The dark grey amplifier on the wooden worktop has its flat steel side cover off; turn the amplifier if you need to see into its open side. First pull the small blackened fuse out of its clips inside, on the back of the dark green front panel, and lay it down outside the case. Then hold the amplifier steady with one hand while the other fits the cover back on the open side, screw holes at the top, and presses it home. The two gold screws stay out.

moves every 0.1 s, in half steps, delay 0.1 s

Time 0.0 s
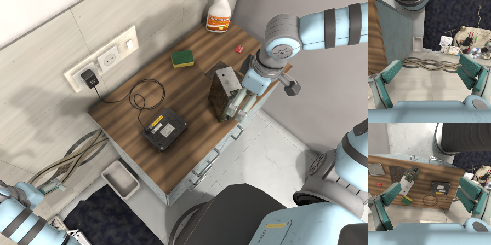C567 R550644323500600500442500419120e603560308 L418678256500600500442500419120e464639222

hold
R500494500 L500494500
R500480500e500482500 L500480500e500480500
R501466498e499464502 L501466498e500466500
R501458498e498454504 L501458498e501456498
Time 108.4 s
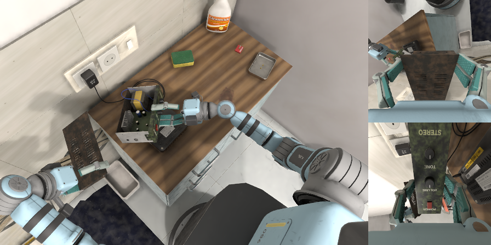C567 R488699334403524496525595482065e589684299 L444681279539585536422551464111e468646223

R467500458508470515500
R462504460507474517500
R457510457506478519500
R452514453506480523500
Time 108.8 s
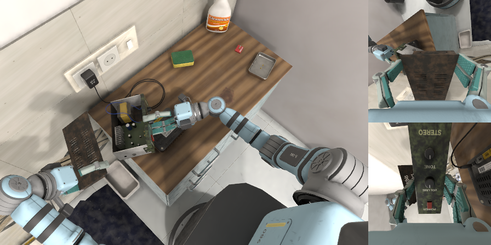C567 R480701326405516474519598492065e576683300 L444682279539585536422551464111e468646223

R451516450506482523500
R453512451503484520500
R460508455502488517500
R474504467502494514500
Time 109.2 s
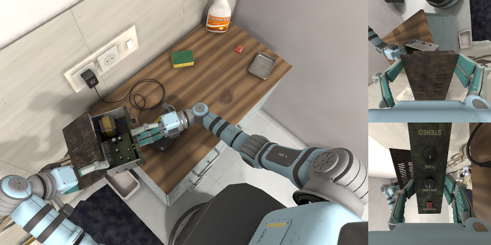C567 R469705315408504461505600498065e561680299 L444682279539585536422551464111e468646223

R485500477499496511500
R496498487499498506500
hold
hold
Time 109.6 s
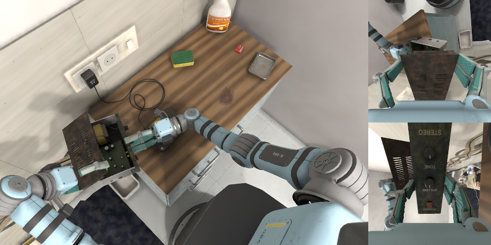C567 R466706312409501458502600498065e558679298 L444682279539585536422551464111e468646223

hold
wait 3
R504492497 L504496497
hold
hold
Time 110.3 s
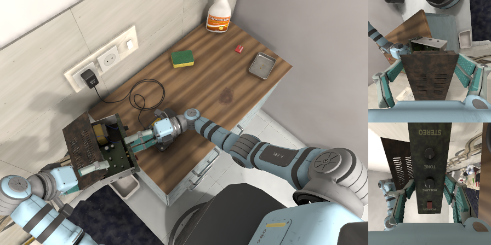C567 R466706312409501458502600498065e558679298 L444681279539585536422551464111e468647223

R502492496
L501498498
hold
hold
L501502498
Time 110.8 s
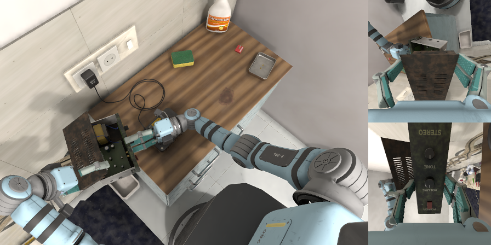C567 R466706312409501458501600498065e558679298 L444681279539585536422551464111e468646223

L503508499
L502516501501500498500
L501522503
L503526504501500498500
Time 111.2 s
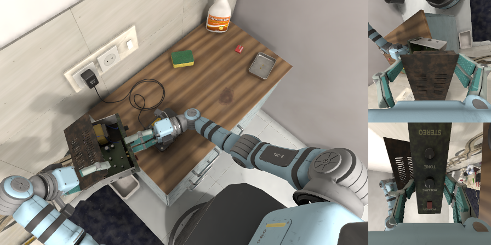C567 R466706312409500458501600498065e558679298 L444685280541584536423553464111e468646223

L504528505501500498500
L509522505
L511514506503500499500
L515508506
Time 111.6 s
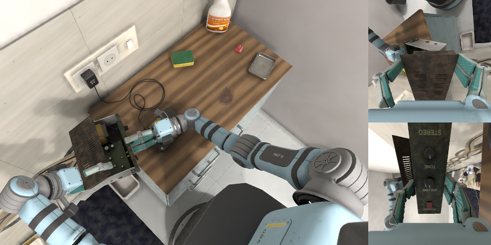C567 R466706312409501458502600498065e558679298 L446690281542584536423554464111e469647223

L519502503
R502494496 L519498503
L519496503499502502500
R500494496 L515494501
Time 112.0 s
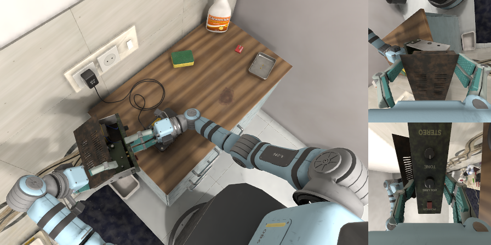C567 R466706311409501458501600498065e558679298 L449691282542583536423554465111e472651224

R497494494499502506500 L512494499501502503500
R493492492 L507492499500502504500
R490492493500502504500 L502490496499504506500
R488490492500504504500 L497490496498504508500
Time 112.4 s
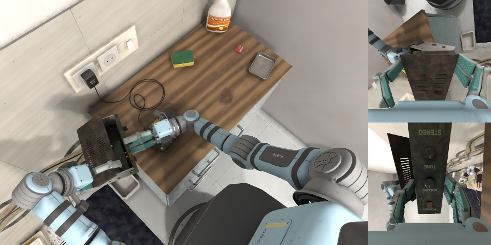C567 R465706311409500459501600498065e557679297 L451690282540585534422551465111e473652225

R488490489499504506500 L491492495497504510500
R486492488498504508500 L487492495496506512500
R483490489501504507500 L485494494494506515500
R481490488500506504500 L483498494494506520500
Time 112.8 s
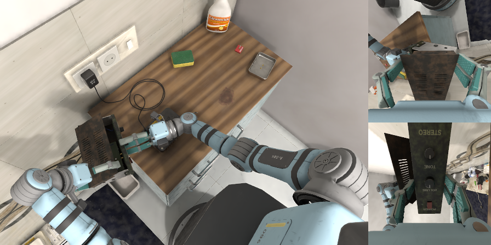C567 R461705309407499463499600497065e556680295 L448689282535589530416544467111e473650226

R481490488499506506500 L480498494496506521500
R481490488498506508500 L479498493493506521500
R481490488499504506500 L479498493493506521500
R481490488501504507500 L479500493493506521500
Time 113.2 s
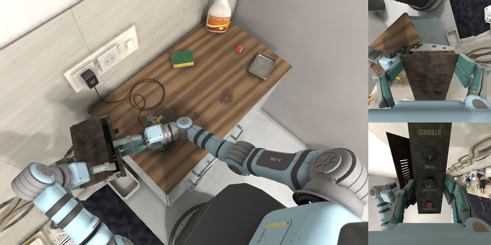C567 R456704307406497467498600497065e553680292 L444689280522595523409529469111e475649228

R482490486501504507500 L479500493493506521500
R481490488499506506500 L478500495493506521500
R483490489499506506500 L479500493494506520500
R484490487499504506500 L479500493494506520500
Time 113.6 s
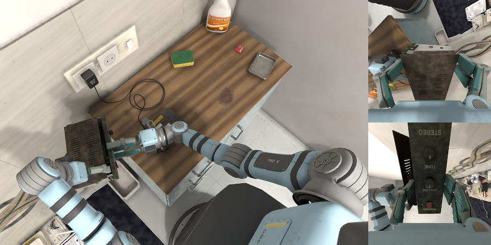C567 R451704305404496471496600497065e550679290 L438690279508598517405513472111e476649230

R484490487500504504500 L479502496494506520500
R485490490502504505500 L482502495494504517500
R488490489501504507500 L485500494495504513500
R492492494 L488498496497504510500
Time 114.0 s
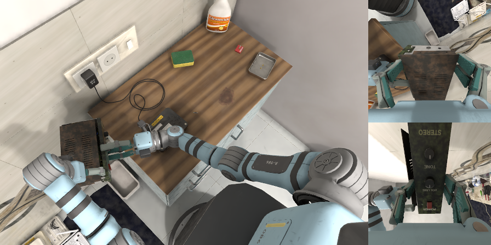C567 R447703303403495475495600497065e548678288 L434691278496599512403499475111e478649231

R498494495 L495498497498502508500
R500492496500500504500
hold
L503498499
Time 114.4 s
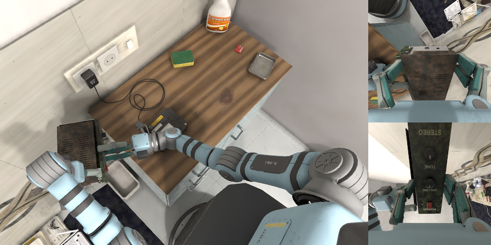C567 R446703303403495476495600497065e547678288 L432691278492599510403495477111e478650231

hold
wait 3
R506492497
hold
hold
